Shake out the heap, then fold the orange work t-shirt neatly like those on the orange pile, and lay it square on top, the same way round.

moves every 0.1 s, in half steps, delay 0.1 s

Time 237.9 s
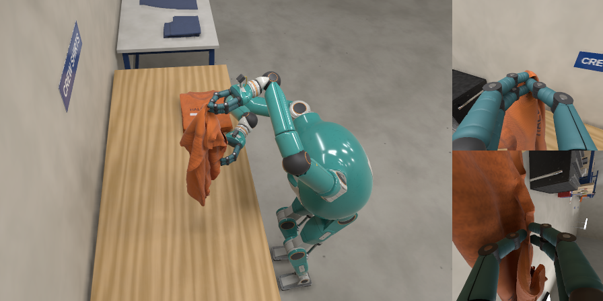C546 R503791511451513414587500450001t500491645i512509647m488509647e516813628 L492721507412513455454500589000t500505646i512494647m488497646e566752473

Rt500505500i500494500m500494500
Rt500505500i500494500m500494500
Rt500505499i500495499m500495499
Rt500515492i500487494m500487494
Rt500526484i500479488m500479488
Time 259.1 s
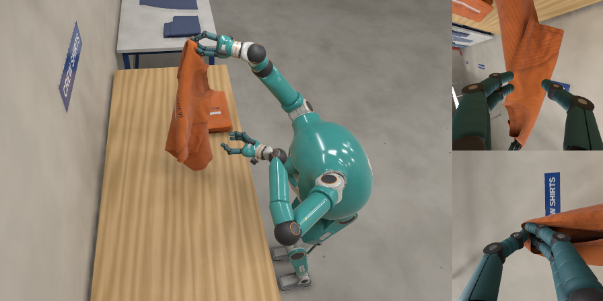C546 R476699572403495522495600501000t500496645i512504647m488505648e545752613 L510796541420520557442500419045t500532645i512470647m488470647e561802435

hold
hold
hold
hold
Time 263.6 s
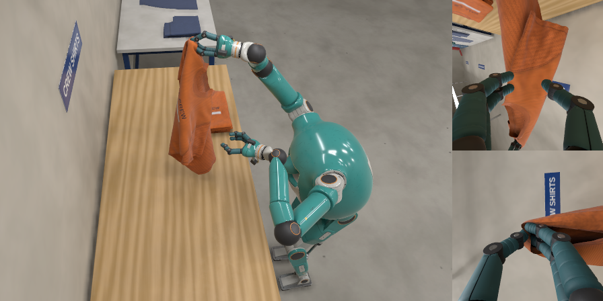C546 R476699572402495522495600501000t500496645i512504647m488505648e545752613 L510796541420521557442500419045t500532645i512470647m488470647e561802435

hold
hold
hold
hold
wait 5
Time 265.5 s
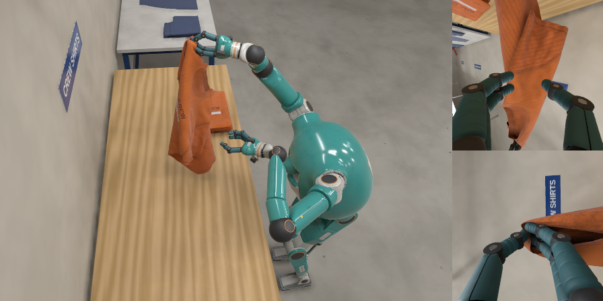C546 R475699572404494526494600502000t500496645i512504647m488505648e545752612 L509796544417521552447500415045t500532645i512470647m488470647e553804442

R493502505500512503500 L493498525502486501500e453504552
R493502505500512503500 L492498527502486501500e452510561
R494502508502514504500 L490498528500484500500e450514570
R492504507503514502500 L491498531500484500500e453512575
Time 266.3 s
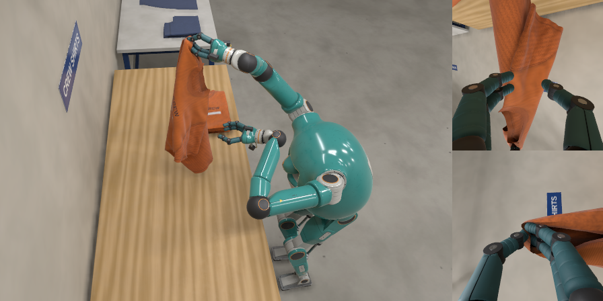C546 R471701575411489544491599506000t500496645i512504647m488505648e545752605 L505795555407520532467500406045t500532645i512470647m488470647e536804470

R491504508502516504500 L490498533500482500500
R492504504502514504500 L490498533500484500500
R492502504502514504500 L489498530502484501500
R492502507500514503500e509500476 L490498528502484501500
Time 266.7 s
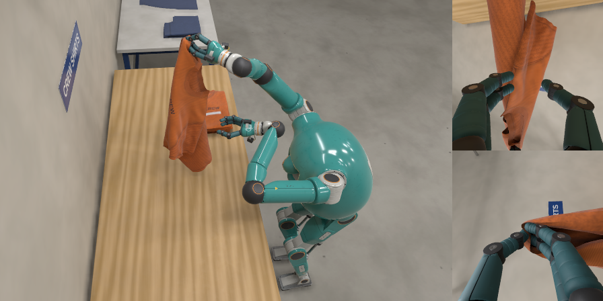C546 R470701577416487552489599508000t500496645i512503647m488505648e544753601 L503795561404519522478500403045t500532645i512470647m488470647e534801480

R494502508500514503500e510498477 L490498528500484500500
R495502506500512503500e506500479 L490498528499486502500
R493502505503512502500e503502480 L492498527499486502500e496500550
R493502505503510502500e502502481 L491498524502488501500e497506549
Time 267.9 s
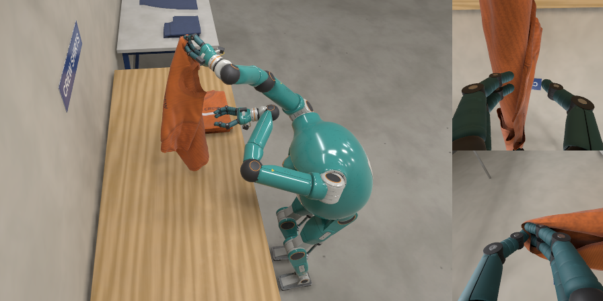C546 R467703580428482567487598512000t500496645i512503647m488505648e546755591 L498794573402518500500499400045t500532645i512470647m488470647e533799503

hold
hold
hold
hold
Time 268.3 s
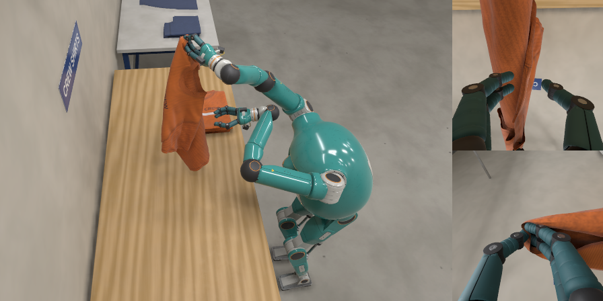C546 R467703580428482567487598512000t500496645i512503647m488505648e546755591 L498794573402518500500499400045t500532645i512470647m488470647e533799503

hold
hold
hold
L486502499t500495500i500505500m500505500
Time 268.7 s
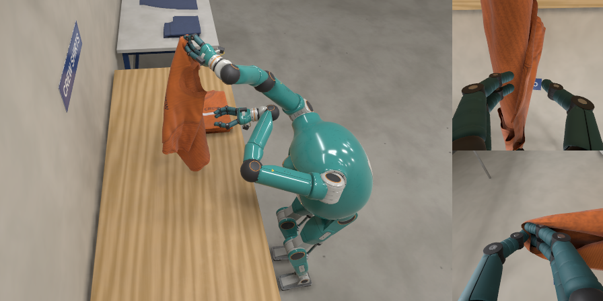C546 R467703580428482567487598512000t500496645i512503647m488505648e546755591 L498794573402518500500499400045t500532645i512470647m488470647e533799503

L468506498
L454510497t500495500
L445510495t500494499i500505499m500505499
L443510495t500499500i500501500m500501500
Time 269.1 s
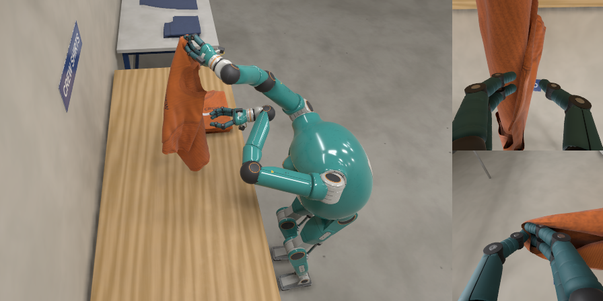C546 R467703580428482567487598512000t500496645i512503647m488505648e546755591 L492795573402518500500500400036t500527645i512474647m488474647e532800502

L444510497
L451508497
L460506496
L476504499
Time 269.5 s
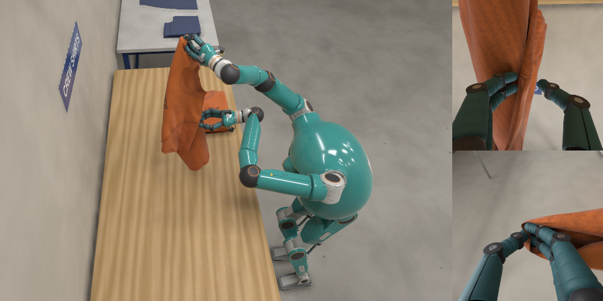C546 R467703580428482567487598512000t500496645i512503647m488505648e546755591 L480797572402518500500500400033t500526645i512475647m488476646e532803499

hold
hold
hold
hold
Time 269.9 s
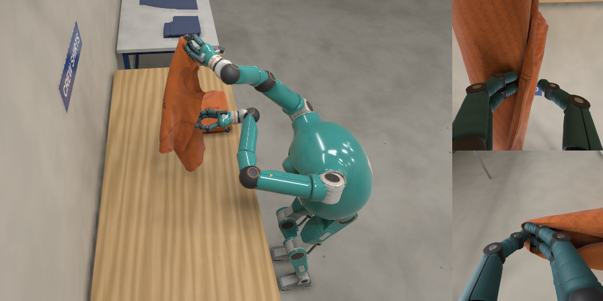C546 R467703580428482567487598512000t500496645i512503647m488505648e546755591 L477798572402518500500500400033t500526645i512475647m488475647e532804499

hold
hold
hold
hold
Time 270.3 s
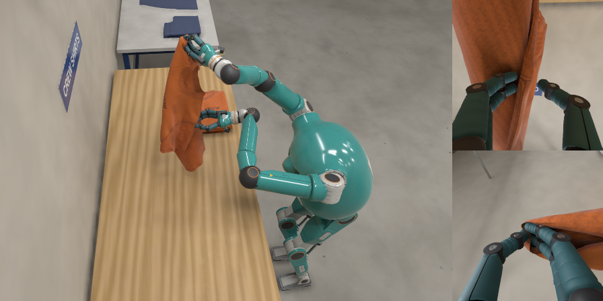C546 R467703580428482567487598512000t500496645i512503647m488505648e546755591 L477798572402518500500500400033t500526645i512475647m488475647e532804499

hold
hold
hold
hold
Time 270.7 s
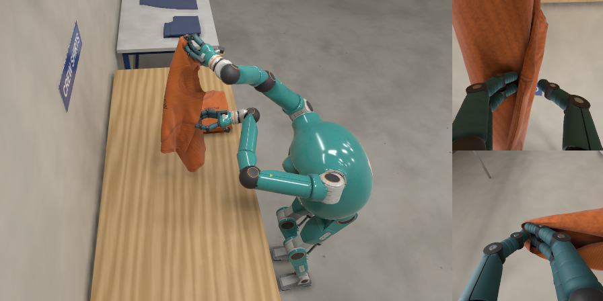C546 R467703580428482567487598512000t500496645i512503647m488505648e546755591 L477798572402518500500500400033t500526645i512475647m488475647e532804499

hold
hold
hold
hold
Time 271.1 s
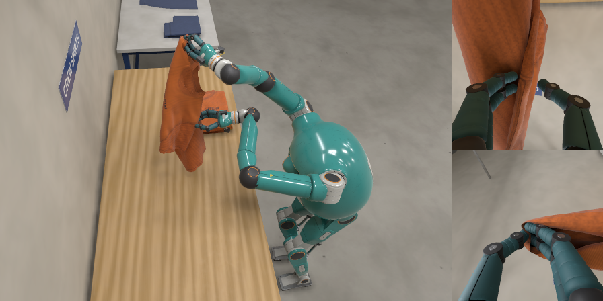C546 R467703580428482567487598512000t500496645i512503647m488505648e546755591 L477798572402518500500500400033t500526645i512475647m488475647e532804499

hold
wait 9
L493500499
L487500497
L482500496
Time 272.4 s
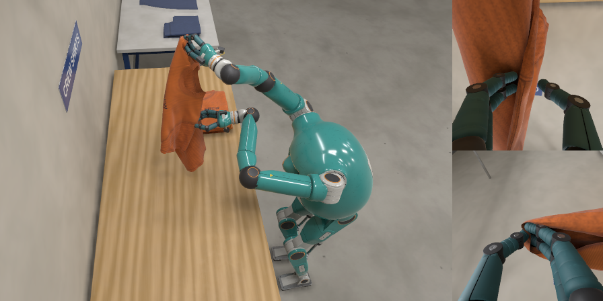C546 R467703580428482567487598512000t500496645i512503647m488505648e546755591 L476798572402518500500500400033t500526645i512475647m488475647e532804499

L482500496
L482500496
L484500498
hold
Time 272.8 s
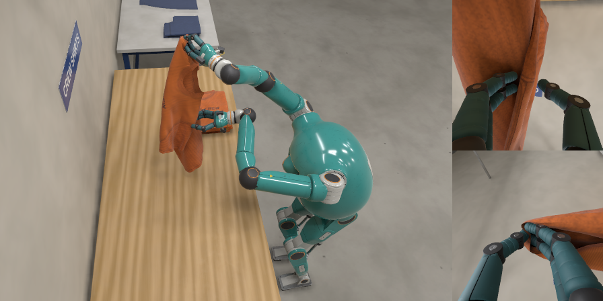C546 R467703580428482567487598512000t500496645i512503647m488505648e546755591 L472798571402518500500500400033t500526645i512475647m488475647e532804498

L497500500
hold
hold
hold
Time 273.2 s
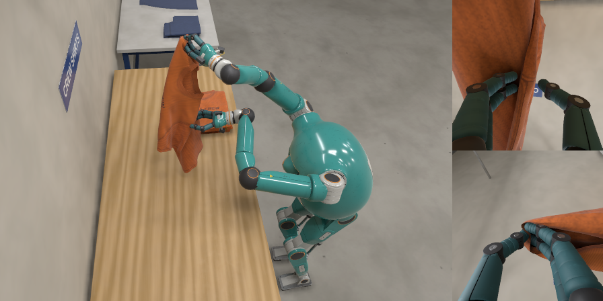C546 R467703580428482567487598512000t500496645i512503647m488505648e546755591 L472798571402518500500500400033t500526645i512475647m488475647e532805498

hold
hold
hold
hold
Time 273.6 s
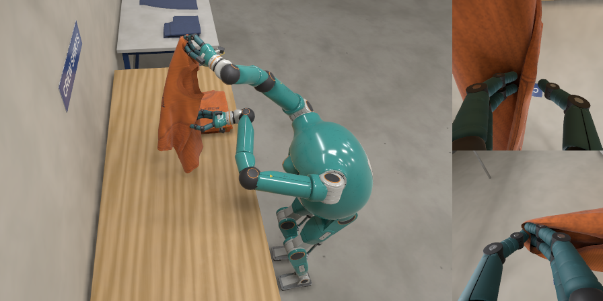C546 R467703580428482567487598512000t500496645i512503647m488505648e546755591 L472798571402518500500500400033t500526645i512475647m488475647e532805498

hold
hold
hold
hold
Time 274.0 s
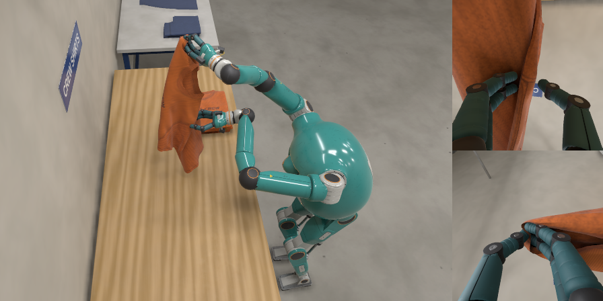C546 R467703580428482567487598512000t500496645i512503647m488505648e546755591 L472798571402518500500500400033t500526645i512475647m488475647e532805498

hold
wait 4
Lt500498500i500502500m500502500
Lt500495500i500505500m500505500
hold
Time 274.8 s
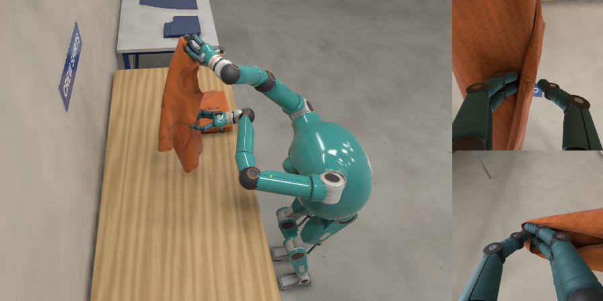C546 R467703580428482567487598512000t500496645i512503647m488505648e546755591 L472798571402518500500500400032t500525645i512476647m488476647e532805498

Lt500496500i500505500m500505500
Lt500496500i500505500m500505500
Lt500496500i500505500m500505500
Lt500496500i500505500m500505500
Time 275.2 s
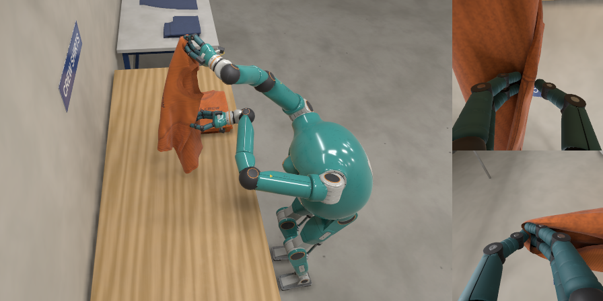C546 R467703580428482567487598512000t500496645i512503647m488505648e546755591 L472798571402518500500500400019t500519645i512483647m488483647e532805498

Lt500496500i500505500m500505500
Lt500496500i500505500m500505500
Lt500496500i500505500m500505500
Lt500496500i500505500m500505500
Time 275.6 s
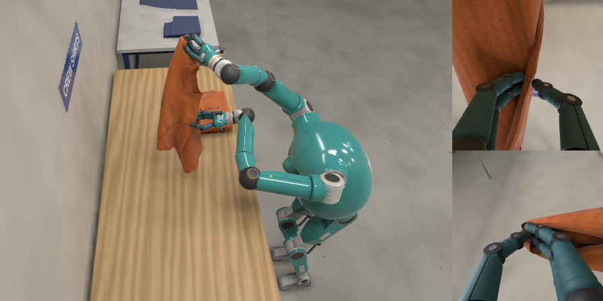C546 R467703580428482567487598512000t500496645i512503647m488505648e546755591 L472798571402518500500500400010t500515645i512488647m488488647e532805498

Lt500496500i500505500m500505500
Lt500496500i500505500m500505500
Lt500496500i500505500m500505500
Lt500496500i500505500m500505500
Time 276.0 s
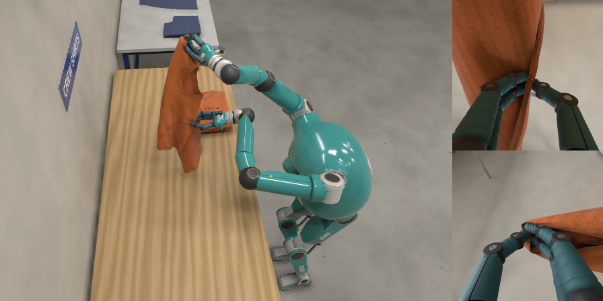C546 R467703580428482567487598512000t500496645i512503647m488505648e546755591 L472798571402518500500500400000t500510645i512493647m488493647e532805498

Lt500495500i500506500m500506500
Lt500494499i500506499m500506499
Lt500489495i500509496m500509496
Lt500478488i500518490m500518490
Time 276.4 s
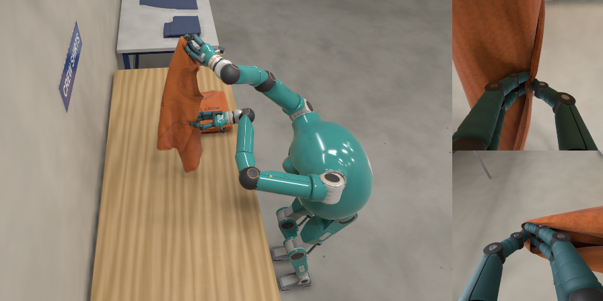C546 R467703580428482567487598512000t500496645i512503647m488505648e546755591 L472798571402518500500500400000t500510647i512495648m488495648e532805498

Lt500469480i500525485m500525485
Li500525485
hold
hold
